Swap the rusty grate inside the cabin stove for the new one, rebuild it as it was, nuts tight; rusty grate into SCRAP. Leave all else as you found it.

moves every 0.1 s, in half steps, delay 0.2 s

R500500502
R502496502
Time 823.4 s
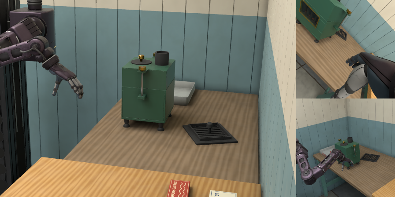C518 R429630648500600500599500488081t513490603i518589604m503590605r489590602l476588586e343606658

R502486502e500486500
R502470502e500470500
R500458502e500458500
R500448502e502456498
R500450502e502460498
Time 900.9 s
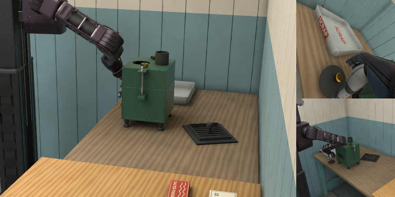C518 R482663757502600497594499534081t513490603i518589604m503590605r490587603l476584588e464590689

R500442502e517464493
R500416502e523448490
R500398502e530428494
R498392502e536404507
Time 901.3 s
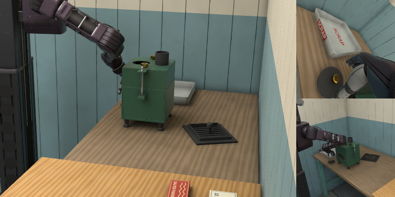C518 R482657757502600497594499534081t513490603i518589604m503590605r489590602l476588586e465586688

R500390500e537374513
R504388494498502502500e529354512
R509390483498504504500t500503501i500498501m500499500r500498500l500499501
R516394469500508504500t500510503i500495502m500497501e495358486
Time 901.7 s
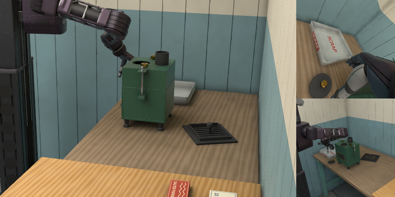C518 R482636757502600497594499534081t513490603i518589604m503590605r489590602l476588586e472568688

R523402456500512506500t500504501i500498501m500498500e484370469
R532408444500514506500t500498500i500501500e472398448
R537416434499516508500e465432429
R539428427499516508500e459446427
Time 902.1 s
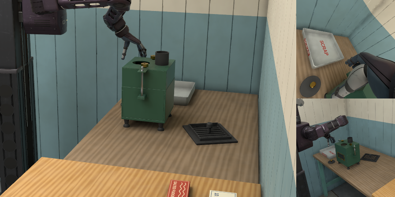C518 R485615751500600497596501529078t513496605i518585606m503588606r489588602l476587586e472540685

R544432421499518508500e455454429
R548442419499520510500e457474431
R552450418499522512500e462490439
R558462416499524512500e469498452
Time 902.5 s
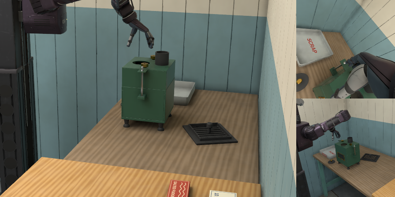C518 R493599736494600497598507518081t513491604i518587605m503588605r489588602l476587586e464528670

R562476414501526512500e477500464
R564486416501528512500
R555494430499524512500
R540504451497518508500
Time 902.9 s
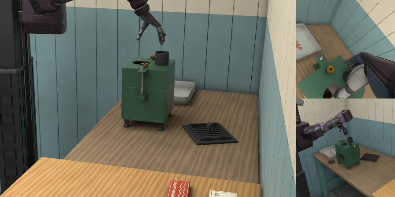C518 R503591721486599499599514504081t513491604i518587605m503588605r489588602l476587586e457527660

R524508474498510504500
R509506489
R500500498500502500500
hold
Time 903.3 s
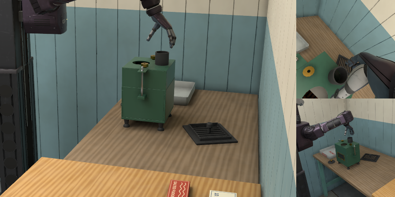C518 R514591708478598502597522488081t513491604i518587605m503588605r489588602l476587586e457529658

R498498504
hold
hold
hold
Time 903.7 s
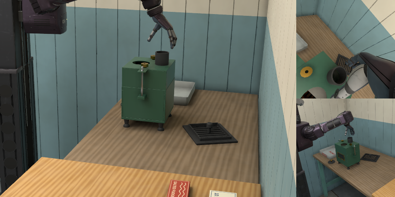C518 R514591707478598502597522487081t513491604i518587605m503588605r489588602l476587586e457529658

R498498504
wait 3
R498514502
R498530502
R498542502
R498542502
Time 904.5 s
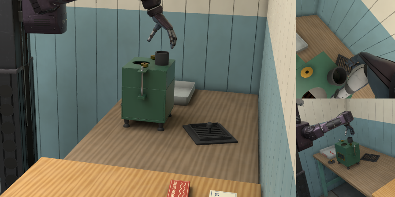C518 R514592707478598502597522487081t513491604i518587605m503588605r489588602l476587586e457530658

R498542502
R498540502
R498536502
R498530502e506512504
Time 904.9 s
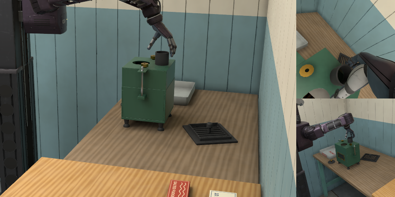C518 R514601707478598502597522487081t513491604i518587605m503588605r489588602l476587586e459534658

R498518502e502502502
hold
hold
Rt500507501i500496500m500495500r500494500l500497501
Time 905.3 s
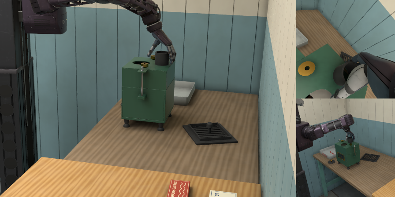C518 R514607707478598502597522488081t513491604i518587605m503588605r489588602l476587586e460537659

Ri500496500
Rt500506500i500497500m500495500r500495500
Rt500504500i500505499m500495500r500494500l501496503
Rt500504500m500495500r500494500l501486504
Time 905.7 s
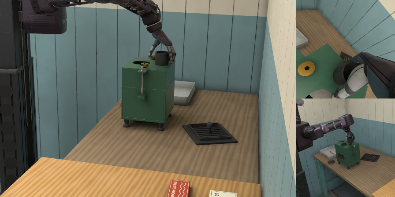C518 R514607707478598502597522488074t513496605i517582606m503584605r489583602l476584587e460536659

Rt500505500m500495500r500494500l501485504
Rt500505500m501500500r500495500
Rt500504500r500495500l500493500
Rt500504500r500495500l500495500
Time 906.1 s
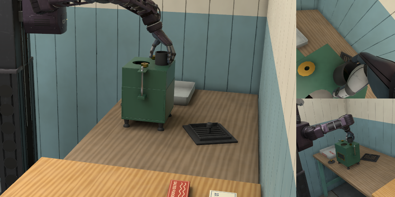C518 R514607707478598502597522488069t513502605i517585606m503581605r490577602l477572591e460536659

Rt500504500r500500501l500495500
Rt500504500r500501500l500494500
Rt500504500
Rt500504500l500495500
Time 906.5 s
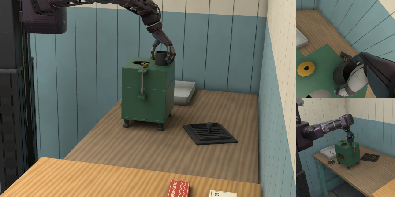C518 R514607707478598502597522488064t513507605i517586605m504581605r489574602l477564592e460536659

Rt500504500l500495500
Rt500504500l500495500
Rl500495500
Rt500503500l500495500
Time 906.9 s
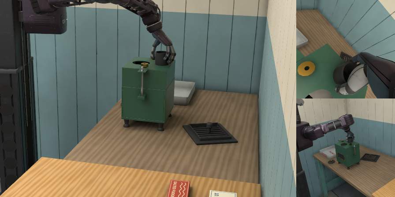C518 R514607707478598502597522487060t513511605i517586605m504582605r489575602l477558592e460536659

Rt500503500l500495500
Rt500499500l500495500
Rt501519496i500490502m500494500r500504500l500528498
Rt504539485i499478503m500487500l500530498
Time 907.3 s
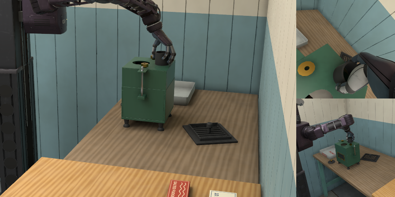C518 R514607707478598502597522487057t513514605i517586605m504582605r489575602l477552592e460536659

Rt506550471i499469501m500481498
Ri499473500r500498500
Rt506550470i500472499m501481497r501491500l501500500
hold
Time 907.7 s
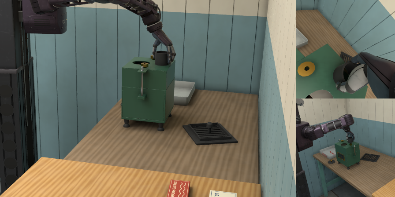C518 R514607707478598502597522487050t514517604i517579607m503579605r489579602l476578590e460536659

Rr500499500
Rt504547471i499472499m501479497r500502500
Rr500499500
Rr500494500
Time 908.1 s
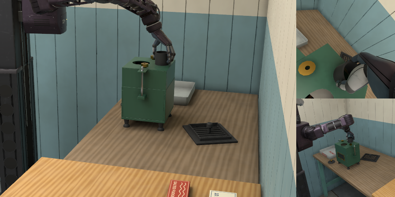C518 R514607707479598502597521487048t515519604i518579607m503581605r490576602l477579590e460537659

hold
Rr501497500
Rr501500500
R502494502
R502486502502500504500t503546472r501497500
R502478502502500506500r501495500
R502472502502498506500
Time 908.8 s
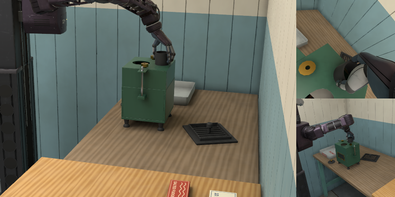C518 R513607707479598502597522487048t515519604i518580607m503581605r490577602l477578590e460536659

R500470504502498506500
R500470504t505547471i499469499m501480498r500495500
R500476504
R502470504
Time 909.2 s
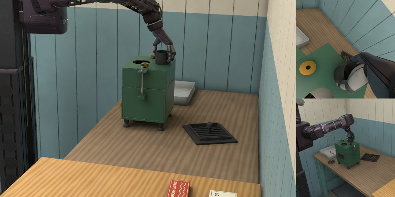C518 R514605707475597503596525488049t515520604i518580607m503582605r490577602l477578590e460536659

hold
hold
R500476498i498473499m501479498r501492500
R500466494t502542472i497475499r502489500
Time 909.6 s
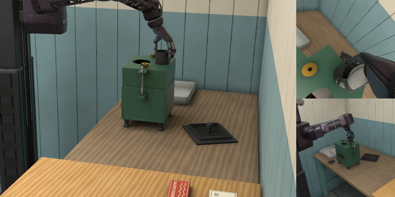C518 R514603708475597503596525489043t518523604i520576608m503582605r488578602l477578590e459535659

R500452496t502543471i497474498r502491500
R497452488t497534474i498475493m501477496r502491500l500494501
R487464489t498512497i498471487m500473494r500492500l500486501
R488462497t499510500r500492499l500484501
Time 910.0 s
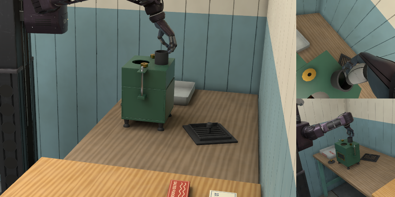C518 R515598709475597503596525489000t521557586i519564608m504572605r489573602l477578590e459532659

R498472504t492470519i501506501m500505504r500499500l500493500
Rt492474516i502497501m500504505r500496500l500495500
Rt494479513m500502504r500496501l500495500
Ri501494500
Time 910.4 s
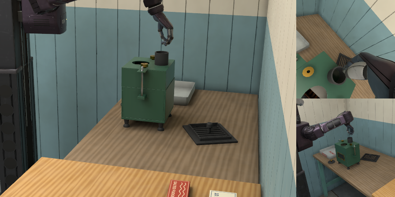C518 R514590707474597503596526488000t517550597i516560605m503553603r490565602l477563592e457529658

Ri500495500m500495500r500496500l500495500
Rt500496500i500496500m499500500r500492500l500496500
Rt500478500i500510500m500513500r500505500l500509500
Rt500467500i500523500m500522500r500515501l500521499
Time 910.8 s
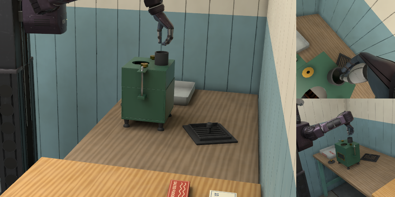C518 R514590707474597503596526488003t513536605i518554605m503550605r490559602l477557592e457529659

Rt500460499i500532499m500534500r500529500l499527496
Ri500523499m500525500r500522500l500517495
Ri500512499r500515499l500509496
Rt500496499r500506499l501504498
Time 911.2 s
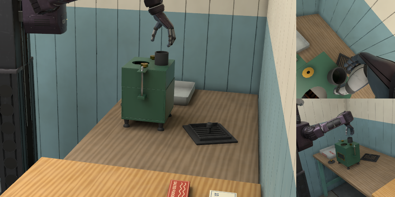C518 R514590707474597503596526488068t513500605i518581606m503579606r490579603l476580590e457529659

Rl501501500
Rl500501500
Rl500501500
hold
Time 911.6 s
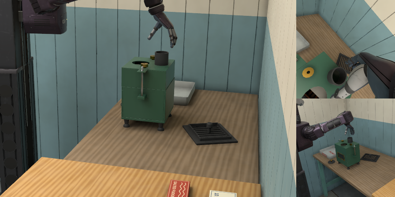C518 R514590707474597503596526488081t513491604i518586605m503587606r490588602l477585587e457529659

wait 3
R498498502
hold
hold
R496514500500500496500
R494532498498500494500
R494546496498500494500
R494548498500500496500
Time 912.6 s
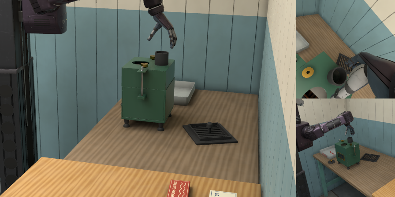C518 R514592707476597503596525488081t513492604i518586605m503587606r490588602l477586587e457530658

R496548500500500496500
R498546502500500498500
R498538502
R498532502
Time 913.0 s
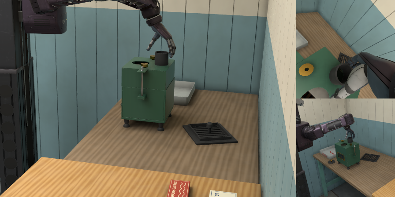C518 R513600706478598503597522488081t513492604i518586605m503587606r490588602l477586587e458535657

R498520502
hold
hold
Rt500507501i500496500m500496500r500495500l500498501
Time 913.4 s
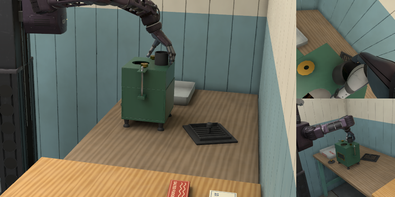C518 R513607706478598503597522488081t513492604i518586605m503587606r490588602l477586587e459538657

Ri500496500
Ri500501500m500496500r500495500
Rt500503500i500505499m500496500r500495500
Rt500503500m500496500r500495500
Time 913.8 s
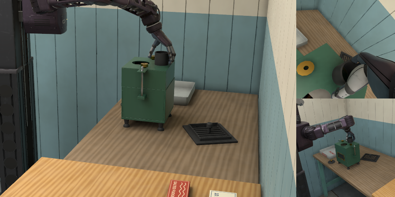C518 R514607706478598503597522488073t513498605i518582606m503584606r490584602l477585587e459538657

Rm500496499r500495500
Rt500503500m500495500r500495500l500503498
Rt500503500m500501500r500495500
Rr500495500
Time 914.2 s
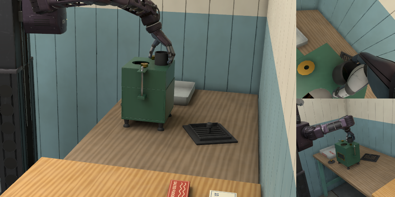C518 R513607706479598503597522488070t513501605i518587605m503580605r490578602l477585587e459538657

Rt500503500r500495500
R498498502r500495500
Rt500503500r499500500
Rr500501500
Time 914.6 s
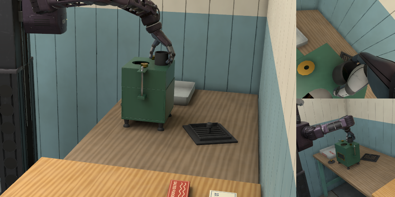C518 R513607706479598503597522488067t513504605i518587605m503581605r490572602l476587586e459538657

Rt500503500
hold
Rt500502500
Rt500502500
Rt499502500
Rt499502500
Rt500502500
hold
Rt500502500
Rt500502500
Rt500502500
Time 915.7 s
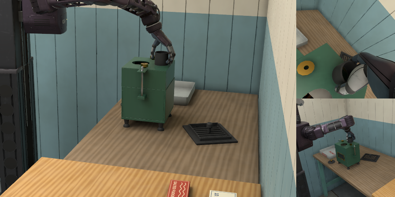C518 R513607706478598503597522488061t513511605i518587605m503581605r490572602l476587586e459538657

Rt500502500
hold
Rt500502500
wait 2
Rt500508498i500493502m500497500r500506500
Rt502530491i499480504m500490500l500499501
Rt505546478i499469502m500484499l500498502
Rt507548473i499470500m501482498r500496500
Rt508550470i499470498m501481497r500492500
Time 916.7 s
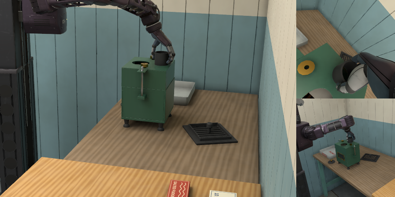C518 R513607706478598503597522488052t513516604i517581607m503580605r490577602l476587586e459538657

Ri499469497m501480497r500492500l500497502
Rt507548471r500497500l500497502
Ri499468497m501479497r500503500
Rl500497501
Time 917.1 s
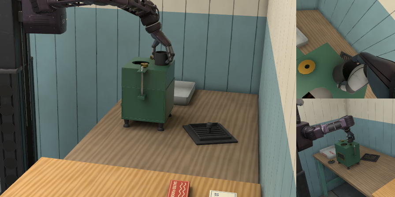C518 R513607706479598503597521488049t513519604i518580606m503580605r489572602l477584588e459538657

Rr500501500l500496502
Rr501493500l500496502
Rr501492500l500496501
Rm501478497r500499500l500497501
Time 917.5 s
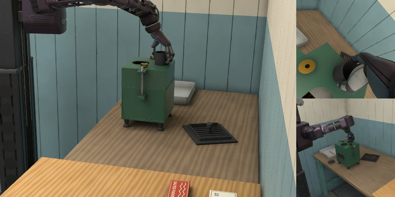C518 R513607706479598503597521488049t513519604i518580606m503580605r489575602l477578590e459538657

R504494502r500504500l500499500
R504486502502500504500l500502500e500486504
R504478502502500506500r500498500
R504472502502500506500t507546472r501492499
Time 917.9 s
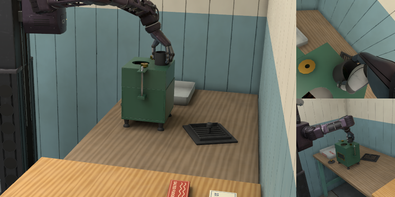C518 R513607706479598503597521488049t513519604i518581606m503580605r489574602l477574592e459538657

R500470504502502506500t507546471m501479497
R500470504r500502500l500499500
hold
hold
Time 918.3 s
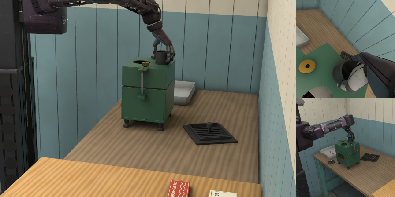C518 R513606706475597503596525488049t513520604i519582606m503581605r489572602l477576591e459537657

Rr501495500l500501500
R500482502r501492500
R500472502r500496500
R500458502502500502500r500502500l500498501
R502436502504500500500l500497501
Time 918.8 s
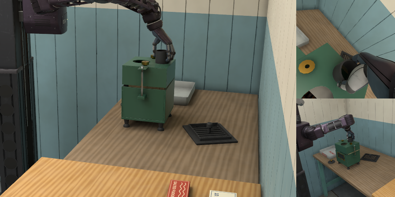C518 R513605706475597503596525488049t513520604i519582606m503581605r489573602l477577591e459536657

R502432502
R502432506t508545472r500498500
R492462505t503517490i499471490m501482496r500492499l500498500
R496472502t501508501i500479490m500485497
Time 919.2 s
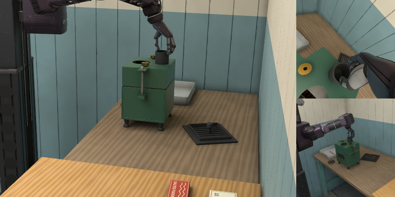C518 R514596705477597505596524489007t515549592i518568607m503569604r489574602l477574592e457533656

R498482500502500502500t496473519i500497500m500500503r500495500l500497499
Rt496474518i500499502m500502505r500495501l500497499
R498496502t496477514m500501504l500496500
Rt498492504i500497500r500495500l500495500
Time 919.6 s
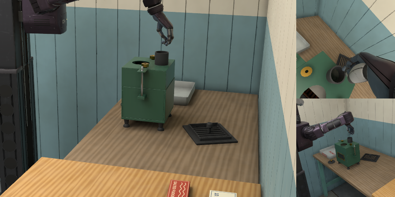C518 R513589706475597506596525489000t517557590i519558604m503551601r489567602l477571592e456530656

Rt499501501i500495500m500495500r500494500l500494500
Ri500495500m500494500r500494500
Ri500495500m500494500r500495500l500495500
Rt500489500i500505500m500506500r500498500l500495500
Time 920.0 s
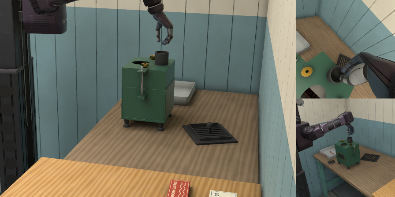C518 R513589706475597506596526489005t513535604i518553605m503552606r489561602l477565592e456530656

R498500504500504502500t500474500i500518500m500520500r500512500l500508500
R498502504498506504500t500464500i500530500m500527500r500522500l499519498
R498504504498508504500t500463498i500531499m500530500r500525501l500524495
R500504504498508504500m500524499r500521499l500518494
